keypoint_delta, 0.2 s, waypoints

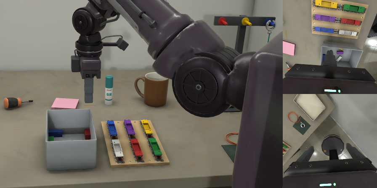R 475 324 868, 0 100 0, 88 0 -48, 110. L -113 460 1069, 0 100 -1, 22 -1 -98, 0. Camera 588, 2 38 92, 100 -6 0

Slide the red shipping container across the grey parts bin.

R500500500 L490522507499499501500499501
